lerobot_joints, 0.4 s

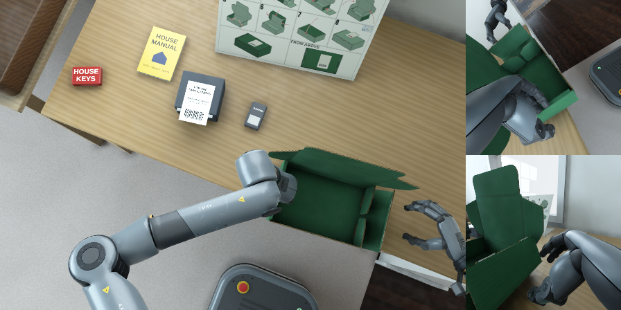R joints 2 40 -13 103 87 -43 -11, 538 -170 859, -1 69 -72, 92 29 27, 58, tips 17 9 123, 27 84 125, 6 84 124, -16 84 121. L joints 30 61 -46 114 77 -68 -35, 478 190 859, -4 23 -97, -13 96 23, 30, tips 17 -23 124, 26 -70 124, 6 -70 125, -15 -70 121. Torso joints 689. Base. Camera 378 253 1888, 15 6 -99, 37 -93 0
{"right_j1.pos": 1.7, "right_j2.pos": 39.5, "right_j3.pos": -13.5, "right_j4.pos": 103.0, "right_j5.pos": 87.2, "right_j6.pos": -43.2, "right_j7.pos": -10.6, "right_grip.pos": 61, "right_thumb_x.pos": 16.9, "right_thumb_y.pos": 9.2, "right_thumb_z.pos": 123.4, "right_index_x.pos": 27.0, "right_index_y.pos": 84.3, "right_index_z.pos": 124.5, "right_middle_x.pos": 5.6, "right_middle_y.pos": 84.2, "right_middle_z.pos": 124.4, "right_ring_x.pos": -15.9, "right_ring_y.pos": 84.2, "right_ring_z.pos": 120.9, "left_j1.pos": 29.6, "left_j2.pos": 61.2, "left_j3.pos": -45.6, "left_j4.pos": 113.8, "left_j5.pos": 76.8, "left_j6.pos": -67.6, "left_j7.pos": -35.1, "left_grip.pos": 32, "left_thumb_x.pos": 16.6, "left_thumb_y.pos": -23.2, "left_thumb_z.pos": 123.5, "left_index_x.pos": 25.6, "left_index_y.pos": -70.0, "left_index_z.pos": 124.4, "left_middle_x.pos": 5.6, "left_middle_y.pos": -70.0, "left_middle_z.pos": 125.0, "left_ring_x.pos": -14.6, "left_ring_y.pos": -69.8, "left_ring_z.pos": 121.0, "t1.pos": 688.6, "forward.pos": 0.0, "left.pos": 0.0, "turn_left.pos": 0.0}

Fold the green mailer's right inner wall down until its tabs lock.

{"right_j1.pos": -0.9, "right_j2.pos": 41.1, "right_j3.pos": -12.5, "right_j4.pos": 107.0, "right_j5.pos": 87.5, "right_j6.pos": -43.0, "right_j7.pos": -26.6, "right_grip.pos": 61, "right_thumb_x.pos": 16.7, "right_thumb_y.pos": 8.7, "right_thumb_z.pos": 123.3, "right_index_x.pos": 26.8, "right_index_y.pos": 84.7, "right_index_z.pos": 124.3, "right_middle_x.pos": 5.6, "right_middle_y.pos": 84.4, "right_middle_z.pos": 124.5, "right_ring_x.pos": -16.4, "right_ring_y.pos": 84.6, "right_ring_z.pos": 120.9, "left_j1.pos": 29.6, "left_j2.pos": 60.5, "left_j3.pos": -46.5, "left_j4.pos": 112.9, "left_j5.pos": 76.0, "left_j6.pos": -67.5, "left_j7.pos": -35.2, "left_grip.pos": 39, "left_thumb_x.pos": 16.7, "left_thumb_y.pos": -23.4, "left_thumb_z.pos": 123.6, "left_index_x.pos": 26.6, "left_index_y.pos": -83.2, "left_index_z.pos": 126.4, "left_middle_x.pos": 5.6, "left_middle_y.pos": -70.1, "left_middle_z.pos": 125.0, "left_ring_x.pos": -15.1, "left_ring_y.pos": -69.3, "left_ring_z.pos": 121.1, "t1.pos": 688.0, "forward.pos": 0.0, "left.pos": 0.0, "turn_left.pos": 0.0}
